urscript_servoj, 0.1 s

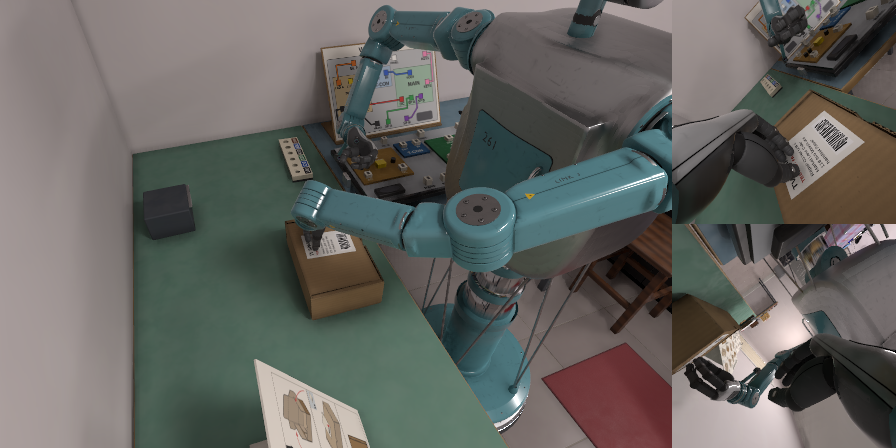R joints 59 82 -113 100 21 73 -74, 333 -274 183, 78 60 19, -61 79 -1, 15, tips 15 32 125, 21 62 125, 4 61 125. L joints 77 -6 -92 49 106 -52 -54, 480 -130 90, -1 0 -100, 13 99 0, 13, tips 15 -32 125, 21 -60 126, 4 -61 125. Torso joints 330. Base. Camera 682 481 728, -29 -68 -67, -93 37 1
servoj([1.0337, 1.4242, -1.9687, 1.7534, 0.3704, 1.2751, -1.2927]) # right
rq_move(216) # right
set_thumb([0.015, 0.032, 0.125]) # right
set_index([0.021, 0.062, 0.125]) # right
set_middle([0.004, 0.061, 0.125]) # right
servoj([1.3438, -0.0970, -1.6049, 0.8603, 1.8447, -0.9086, -0.9442]) # left
rq_move(220) # left
set_thumb([0.015, -0.032, 0.125]) # left
set_index([0.021, -0.060, 0.126]) # left
set_middle([0.004, -0.061, 0.125]) # left
set_torso([0.330])
set_base([0.000, 0.000, 0.0000])

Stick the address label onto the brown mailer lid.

servoj([1.0345, 1.4239, -1.9683, 1.7529, 0.3704, 1.2749, -1.2913]) # right
rq_move(217) # right
servoj([1.3441, -0.1195, -1.5884, 0.8021, 1.8521, -0.9283, -0.9825]) # left
rq_move(217) # left
set_thumb([0.012, -0.032, 0.124]) # left
set_middle([0.004, -0.062, 0.126]) # left
set_base([0.000, 0.000, 0.0004])
